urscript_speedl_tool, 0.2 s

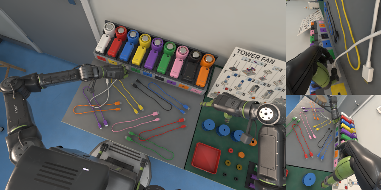R 292 730 171, 0 100 0, -80 -1 60, 72, tips 15 -12 123, 15 106 124, 6 44 75, -10 40 66, -21 39 60. L -103 919 454, 32 65 69, -93 6 37, 5, tips 17 -32 106, 19 -60 108, 6 -45 63, -10 -43 56, -22 -42 51. Base. Camera 951, 1 95 32, 100 -1 0

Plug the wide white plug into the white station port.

speedl(in_tool([0.000, 0.000, 0.000, 0.00, 0.00, 0.00]), a=5) # right
rq_move(65) # right
set_thumb([0.000, 0.000, 0.000]) # right
set_index([0.000, 0.000, 0.000]) # right
set_middle([0.000, 0.000, 0.000]) # right
set_ring([0.000, 0.000, 0.000]) # right
set_little([0.000, 0.000, 0.000]) # right
speedl(in_tool([-0.002, -0.001, 0.002, 0.00, 0.00, 0.00]), a=5) # left
rq_move(255) # left
set_thumb([0.000, 0.000, 0.000]) # left
set_index([0.000, 0.000, 0.000]) # left
set_middle([0.000, 0.000, 0.000]) # left
set_ring([0.000, 0.000, 0.000]) # left
set_little([0.000, 0.000, 0.000]) # left
set_base([0.000, 0.000, 0.00])
